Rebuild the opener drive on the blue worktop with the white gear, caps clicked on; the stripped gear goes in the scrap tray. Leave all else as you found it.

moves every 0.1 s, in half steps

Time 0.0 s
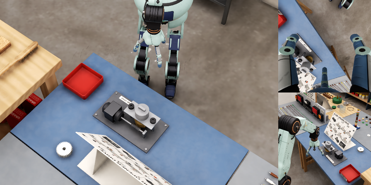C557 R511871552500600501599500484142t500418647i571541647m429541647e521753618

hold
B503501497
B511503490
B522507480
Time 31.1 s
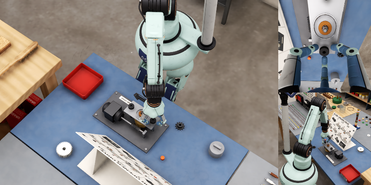C557 R512902479500600500591500542038t500473646i524514646m477513646e512764523

R500500500500618500500
R500500500501618498500
R500500500501618498500
R500500500500616500500
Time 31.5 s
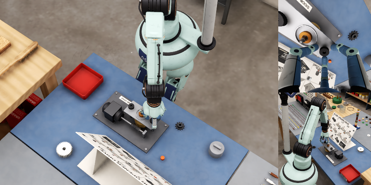C557 R512902479500600500585500447038t500473646i524514646m477513646e512764523

R500500500500616500500
R500500500501620498500
R500500500501616498500
R500500500500618500500
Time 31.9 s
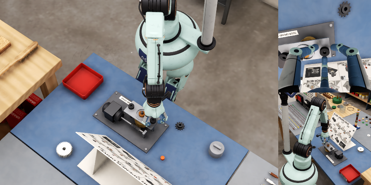C557 R512902479500600500512500401038t500473646i524514646m477513646e512764523

R500500500500616500500
R500500500499616497500
R500500500499618497500
R500500500500618500500
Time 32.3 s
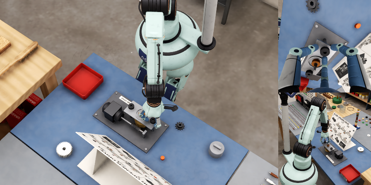C557 R512902479500600500432500427038t500473646i524514646m477513646e512764523

R500500500500616500500
R500500500501618498500
R500500500501618498500
R500500500500618500500
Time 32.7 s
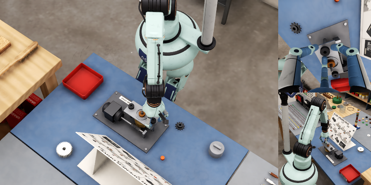C557 R512902479500600500400500506038t500473646i524514646m477513646e512764523

R500500500500618500500
R500500500501618498500
R500500500501618498500t500505500i497498500m504498500
R500500500500616500500
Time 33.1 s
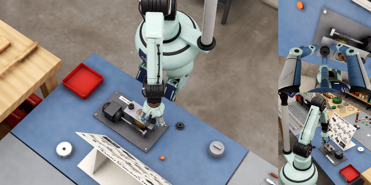C557 R512902479500600500441500581035t500475646i523513646m478513646e512764523

R500500500500590500500i497498500
Rt500505500i496498500m504498500
R500500500500480500500m504498500
R500500500499426502500i497498500
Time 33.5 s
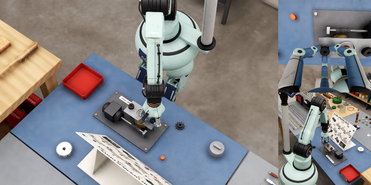C557 R512902479500600500459500591027t500479647i519511646m482511646e512764523

R500500500499394502500t500502499i499499499m502499499
R500500500499384502500t500507497i492495496m508495496
R500500500500382500500t500513494i485490492m516491491
R500500500500384500500t500515493i482489490m519490489
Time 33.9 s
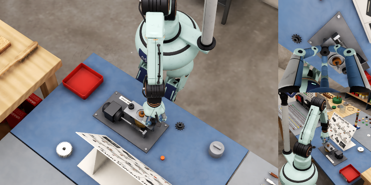C557 R512902479500600500405500532023t500481646i517511646m483509646e512764523

R500498500500382500500t500514493
R500498500499382502500
R500498500499384502500
R500498500500382500500
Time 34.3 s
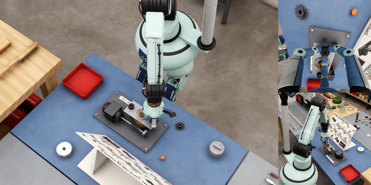C557 R512902479500600500421500439022t500482646i517511645m484509646e512764523

R501498498500384500500
R501498498499382502500
R503498499499382502500
R503498499500382500500
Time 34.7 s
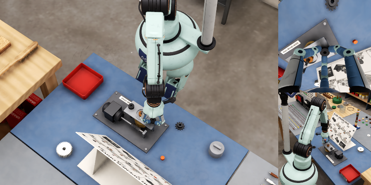C557 R512902479500600500496500400022t500482646i516511645m483509646e512764523

R503498499500382500500
R502498501499382502500i485489491
R502498501499384502500
R502498501499382502500
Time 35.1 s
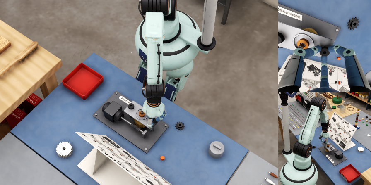C557 R511902479500600500567500425022t500481646i516510645m483509646e512764523

R502498501499382502500
R502498501499382502500
R502498501502384501500i485489491m519492490
R502498501502384501500
